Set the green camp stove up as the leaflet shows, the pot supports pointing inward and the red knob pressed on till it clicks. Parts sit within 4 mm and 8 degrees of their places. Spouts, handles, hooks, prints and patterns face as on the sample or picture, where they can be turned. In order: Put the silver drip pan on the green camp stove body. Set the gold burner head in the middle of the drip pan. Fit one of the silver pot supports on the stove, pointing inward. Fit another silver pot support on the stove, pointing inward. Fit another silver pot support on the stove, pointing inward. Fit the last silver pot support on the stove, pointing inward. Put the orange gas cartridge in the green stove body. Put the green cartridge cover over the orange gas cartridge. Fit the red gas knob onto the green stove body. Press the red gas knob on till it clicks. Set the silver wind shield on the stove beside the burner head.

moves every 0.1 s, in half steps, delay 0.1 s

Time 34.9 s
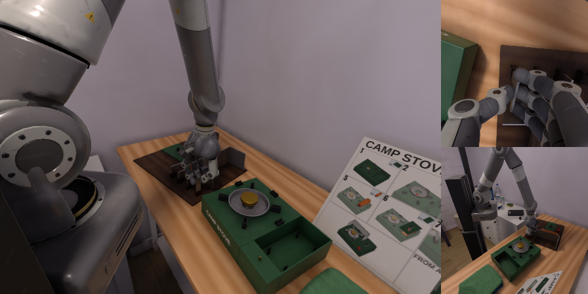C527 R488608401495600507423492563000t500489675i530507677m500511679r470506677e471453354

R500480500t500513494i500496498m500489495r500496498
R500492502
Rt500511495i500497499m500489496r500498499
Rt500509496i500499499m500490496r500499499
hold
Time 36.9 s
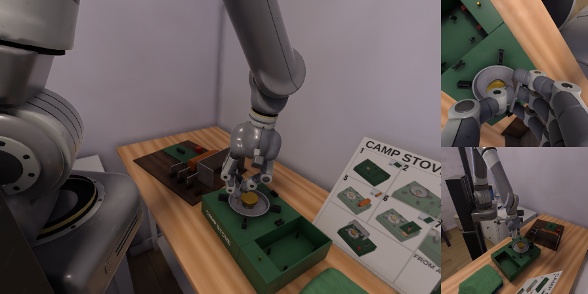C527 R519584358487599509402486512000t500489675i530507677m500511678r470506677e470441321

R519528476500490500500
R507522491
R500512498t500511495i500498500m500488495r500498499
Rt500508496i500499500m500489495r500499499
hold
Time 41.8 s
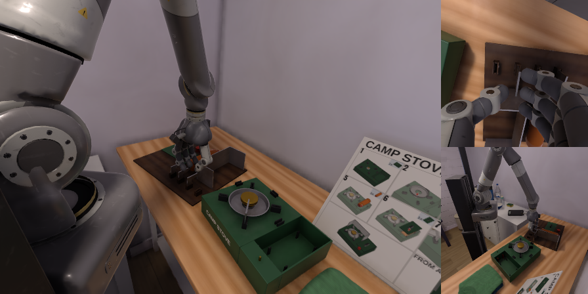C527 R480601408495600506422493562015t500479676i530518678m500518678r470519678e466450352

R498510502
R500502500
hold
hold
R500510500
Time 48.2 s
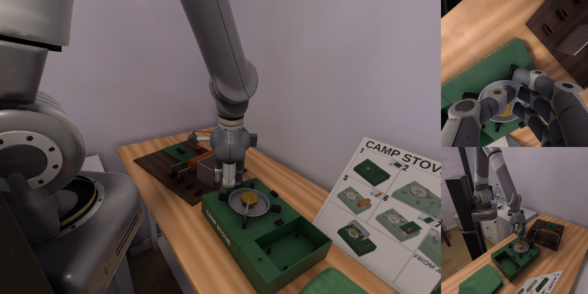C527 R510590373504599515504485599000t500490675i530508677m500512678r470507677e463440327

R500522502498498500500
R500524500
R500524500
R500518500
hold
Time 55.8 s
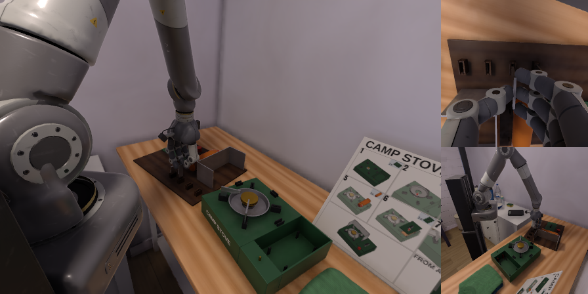C527 R471605419496600507426493567000t500488675i530509678m500510677r470510677e463454360

R500498500
hold
hold
R500492500500504500500
R502484498500510500500
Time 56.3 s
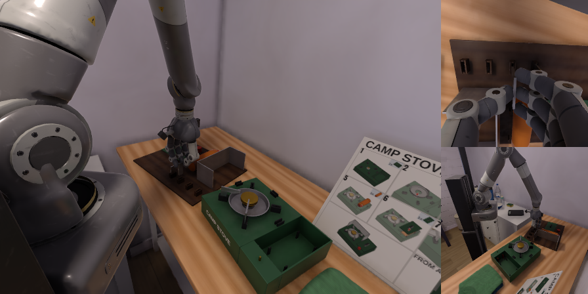C527 R471604419496600507426493567000t500488675i530509678m500510677r470510677e463453359

R509476493500518500500
R517472490500526500500
R522474486500532500500
R526478487500536500500
R528482485500538500500
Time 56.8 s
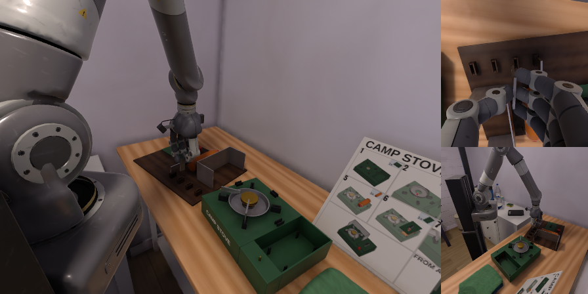C527 R474598417498600508441492580000t500488675i530509678m500510677r470510677e460450354

R528484483500536500500
R528488481500536500500
R528490483500536500500
R528490483500536500500
R530490481500538498500
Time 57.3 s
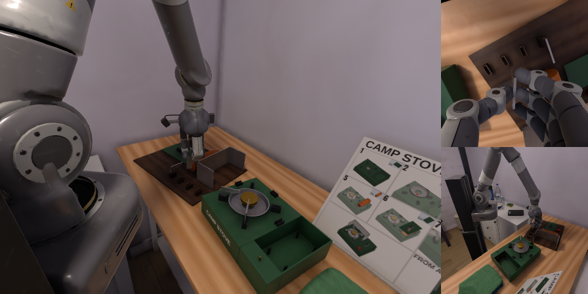C527 R482594412500600508472492596000t500488675i530509678m500510677r470510677e458447350

R530490481500538498500
R528492483500536500500
R528492483500536500500
R530492481500536498500
R530492481500536498500
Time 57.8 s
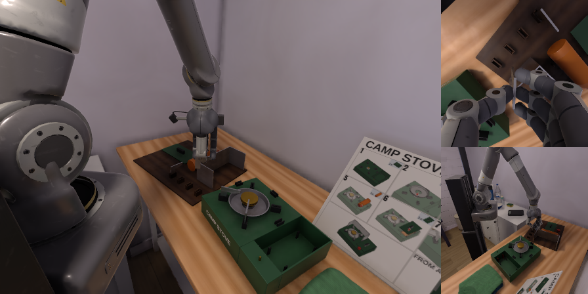C527 R490591407504600508508492599000t500488675i530509678m500510677r470510677e457445348

R530492481500536500500
R530492483500536500500
R530492483500536498500
R530492483500536498500
R530492481498536498500
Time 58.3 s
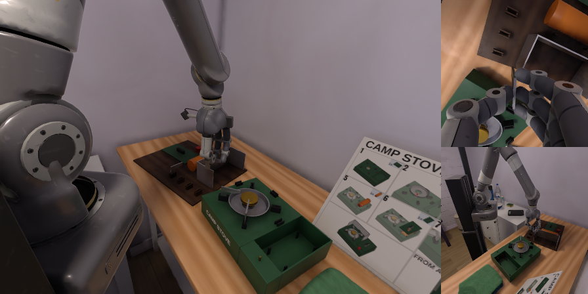C527 R499589402507600507542491590000t500488675i530509678m500510677r470510677e456445346

R530492481498536500500
R528492483500536500500
R530492483500536498500
R530490481500536498500
R530492483500536500500
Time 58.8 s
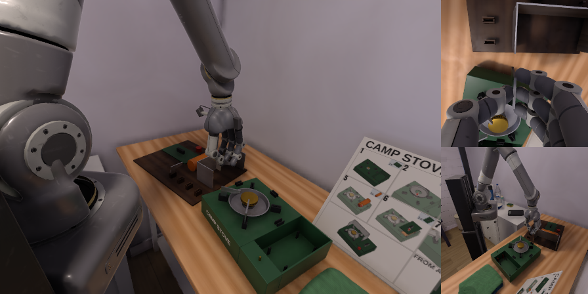C527 R507587397509599504570491570000t500488675i530509678m500510677r470510677e455445347

R530492483500536500500
R530492483498538498500
R530492483498538498500
R528494483500536500500
R530494483500536500500
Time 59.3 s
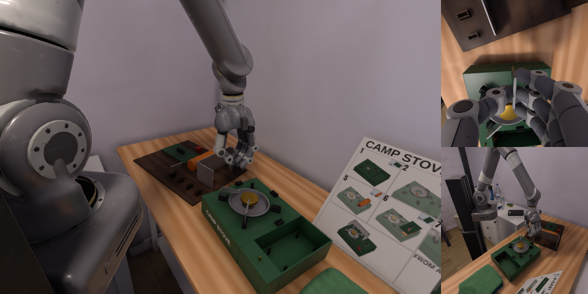C527 R515585392511599499591490541000t500488675i530509678m500510677r470510677e455445348

R530496481500536498500t500512495i500493497m500493497
R528498483500536498500e498508518
R528500485498536500500
R528504485498536500500
R526508487500534500500
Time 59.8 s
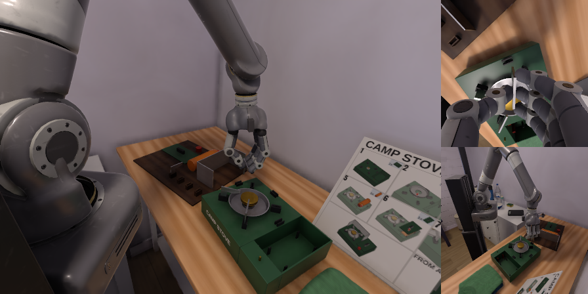C527 R524584387510599496599490507000t500488675i530509678m500510677r470510677e456447352

R522512486500534498500
R515516490500528498500
R511520493500522500500
R506518497500516500500
R504514496500508500500
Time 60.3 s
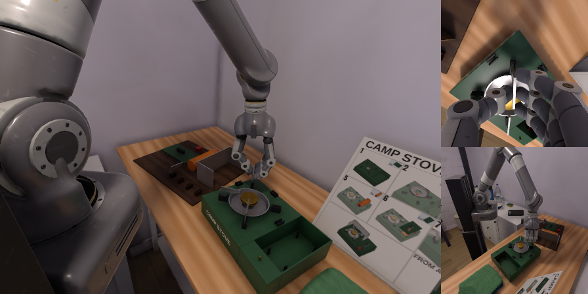C527 R529588384509599493597490478000t500488675i530509678m500510677r470510677e458451358

R500508500
R500502500
R500500500500500500500
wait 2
R500504500500502498500
R498508500498502496500
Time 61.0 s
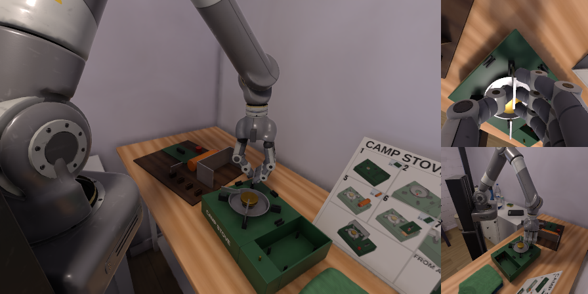C527 R529590384508599492596490475000t500488675i530509678m500510677r470510677e459452359

R498512500498500496500
R498516500498500496500
R500520500
R500522500
R500520500
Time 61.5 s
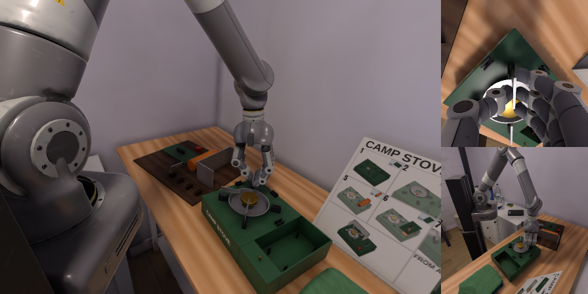C527 R529594384511599491596487474000t500488675i530509678m500510677r470510677e459454362

R500514500
R500508500
hold
hold
Rt500506498i500497499m500496499r500497499
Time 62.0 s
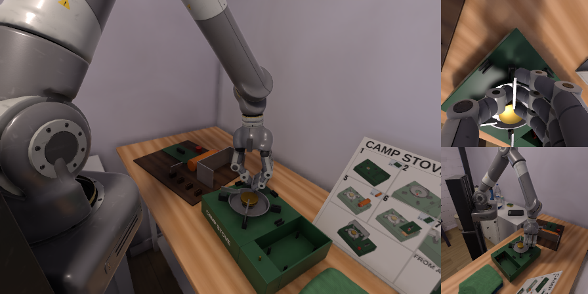C527 R529597384511599491596487474000t500487675i530509678m500510677r470510678e460455364

Rt500501500i500499500m500499500r500499500
Rt500498500i500502500m500502500r500501500
Rt500497500i500503500m500503500r500503500
Rt500496500i500504500m500504500r500504500
Rt500495500i500507500m500505500r500506500
Rm500505500
Rt500497500
Rt500498500
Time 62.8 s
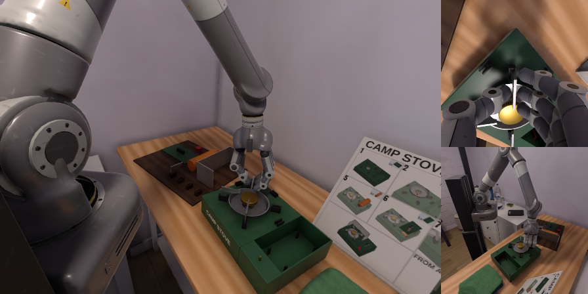C527 R529597384511599491596487474010t500482676i530516678m500516678r470516678e460455364

hold
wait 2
R500486500
R498472500
R492468503500490500500
R485470508500478500500t500499500i500501500m500501500r500501500
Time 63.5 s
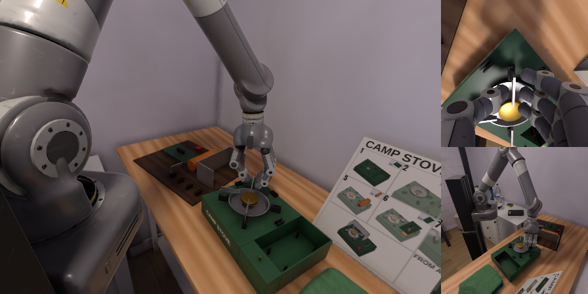C527 R529594384512599492596487474014t500480676i530518678m500518678r470518678e459454362

R476480516500470500500
R470490519500464502500
R468496521500462502500
R467500523502462502500
R466502521500462502500
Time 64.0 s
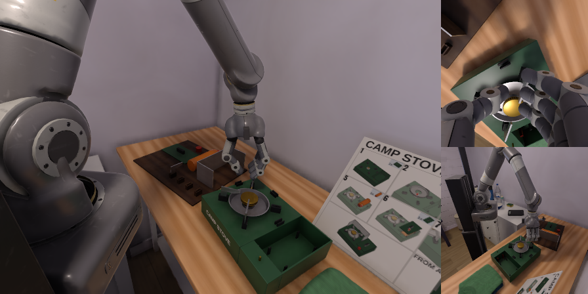C527 R522589388513599495599487502015t500479676i530518678m500518678r470518678e455449356

R466502521500462500500
R465502522502464500500
R466502521500464502500
R466504521500462502500
R465504522500462502500
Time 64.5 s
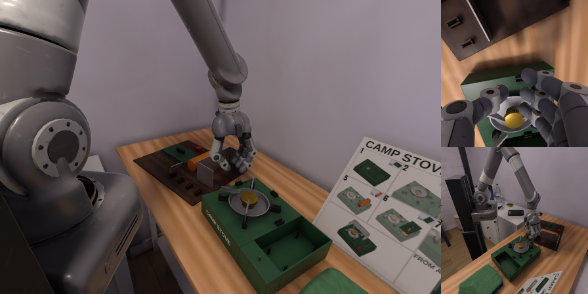C527 R513590394513599500592488537016t500479676i530518678m500518678r470518678e454447352

R465504522500464502500
R465504522500464502500
R466502521500462502500
R466502521502462500500
R465504522502464500500
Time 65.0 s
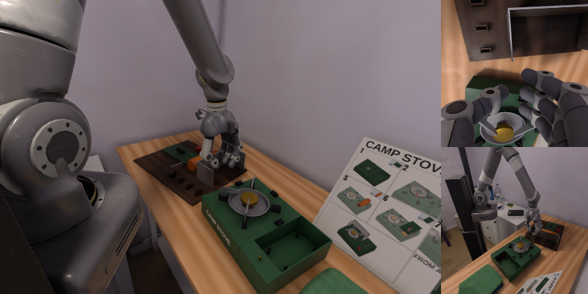C527 R503591400511599504573489568016t500479676i530518678m500518678r470518678e454446351

R465504522500464502500
R467504523500462502500
R467502523500462502500
R466502521500462502500
R465504522500464500500
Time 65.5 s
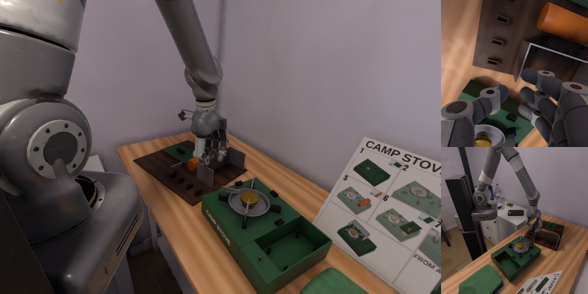C527 R494592407508599508544490589016t500479676i530518678m500518678r470518678e454446350

R465504522500464500500
R465504522498462502500
R466504521498462502500
R467504523500464502500
R467502523500464500500
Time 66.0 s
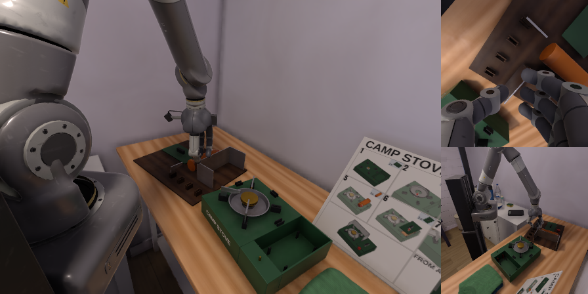C527 R484593413504600509509491599016t500479676i530518678m500518678r470518678e455447351

R465502522500462500500
R463504522500462502500
R466506521500464502500
R467506523500462500500
R467506523500462500500
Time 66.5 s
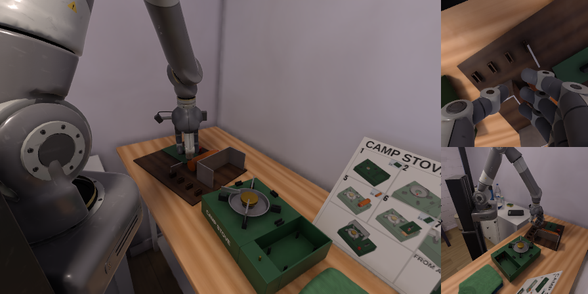C527 R474594419500600509473491596016t500479676i530518678m500518678r470518678e456448354

R468510521500464500500
R470514519500464500500
R472518519500464500500
R474522517498464500500
R480524514500470500500
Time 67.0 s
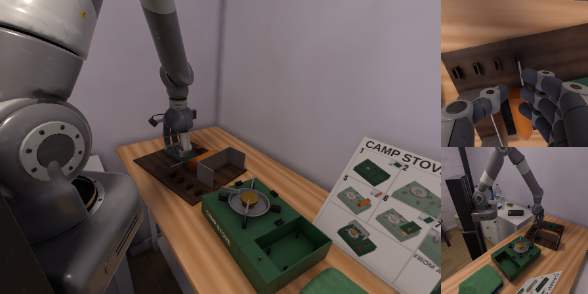C527 R465598425498600508441492581016t500479676i530518678m500518678r470518678e457451358

R487524509500478502500
R494522503500484502500
R498518502500490500500
hold
R498502500
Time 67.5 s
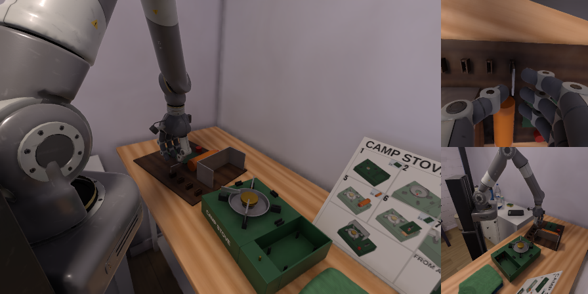C527 R462604427496600507426492567016t500479676i530518678m500518678r470518678e460455364

hold
hold
R502510500
R502520500
R500530500502500500500
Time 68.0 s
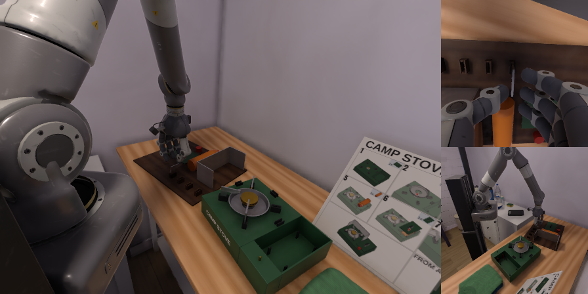C527 R462605427496600507426492567016t500479676i530518678m500518678r470518678e460456364

R500536500
R500530500
R500518500
R498508500
R500502500
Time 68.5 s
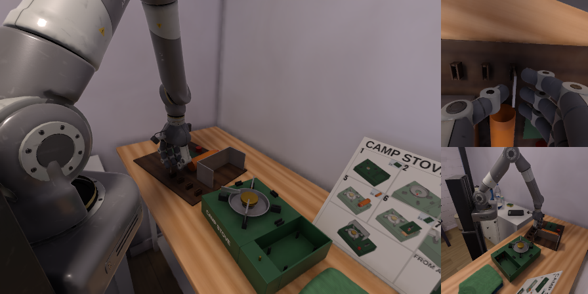C527 R462613427496600507426492567016t500479676i530518678m500518678r470518678e461460369

R500500500
Rt500504500i500496500m500497500r500496500
Rt500505500m500496500
Ri500495500r500496500
Rt500505500i500495500m500496500r500495500
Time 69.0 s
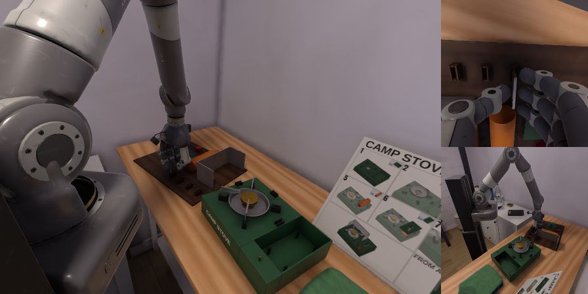C527 R462613427496600508426492567010t500482676i530515678m500516678r470515678e461460369

Rt500505500i500495500m500496500
Ri500495500m500496500r500495500
Rt500505500i500495500m500496500r500495500
Rt500499500i500499500m500496500r500499500
Rm500495500r500501500
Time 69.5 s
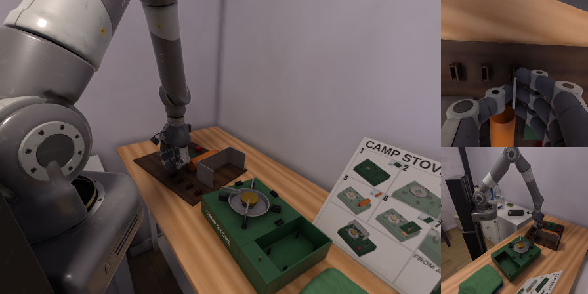C527 R462613427496600508426492567001t500487676i530510679m500511678r470511679e461460369

Rt500504498i500497499m500499499r500497499
Rt500511496i500494498m500498498r500494498
Rt500516493i500492497m500496497r500492497
Rt500516493m500494497
Rr500492497
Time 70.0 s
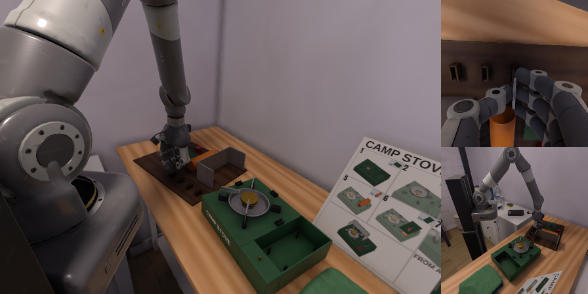C527 R462613427496600508426492567000t500488676i530509678m500510677r470510678e461460369

Rt500514494i500492497
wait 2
R500488500
R500472500
R500454500
R500442498
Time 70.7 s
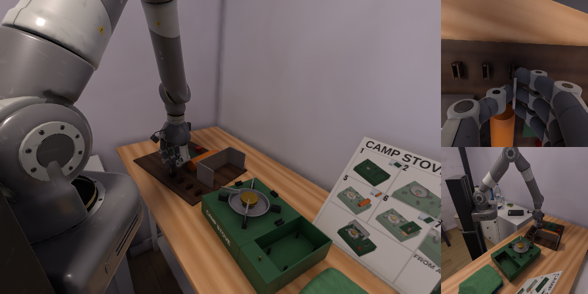C527 R462610427496600508426492567000t500488676i530509678m500510677r470510678e461458367

R500440500500506500500
R500446500498514500500
R500456500498522500500
R500466500500528500500
R500476500500526500500
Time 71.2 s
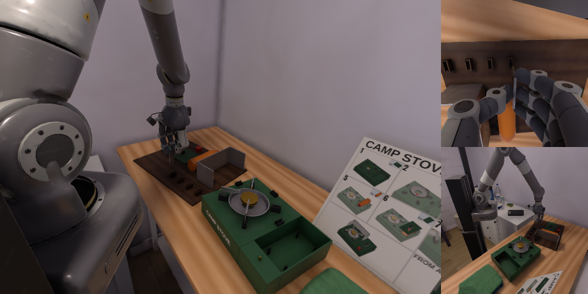C527 R462595427497600508433492574000t500488676i530509678m500510677r470510678e457451358

R500482500500520500500
R500488500500514500500
R500492500500508500500
R500496500500504500500
hold
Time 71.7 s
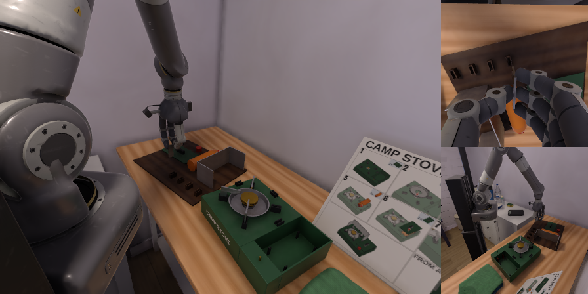C527 R462590427498600509447492584000t500488676i530509678m500510677r470510678e454448355

hold
hold
hold
R502494498500504500500
R504488496500510500500
R511486491500520500500
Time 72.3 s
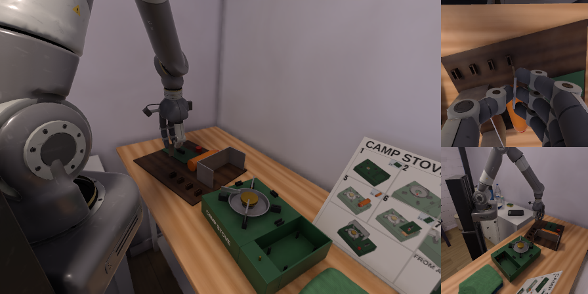C527 R462590427499600509449492586000t500488676i530509678m500510677r470510678e453448355

R518486486500530500500
R522488482500534500500
R524490478500536500500
R524492478500538500500
R526492479500538500500
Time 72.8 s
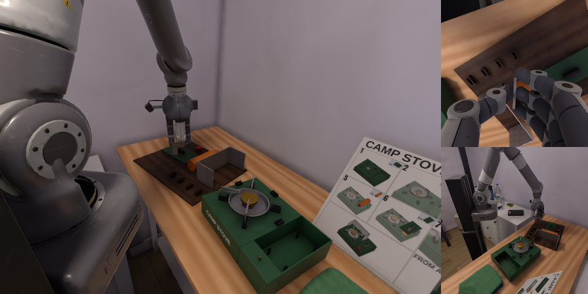C527 R468586422501600509477491597000t500488676i530509678m500510677r470510678e451446350

R526494479498538500500
R526496479498538500500
R526496479500538500500
R528496479500538498500
R528496479500538498500
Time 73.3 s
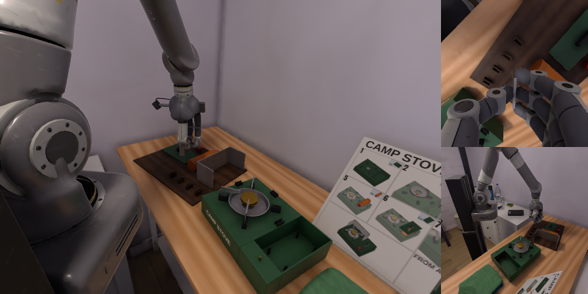C527 R475585416504600508514492599000t500488676i530509678m500510677r470510678e450444347

R526498481500536500500
R526496479500536500500
R527496477498538498500
R526496479498538498500
R526496481500538500500
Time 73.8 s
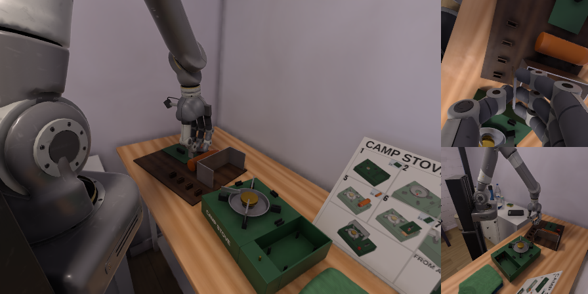C527 R483584410507600505548492587000t500488676i530509678m500510677r470510678e449443345

R528496479500538500500
R529496477500538500500t500513494i500491496m500494498r500491496
R526498479500538500500
R526498479498538498500
R526496479498536498500
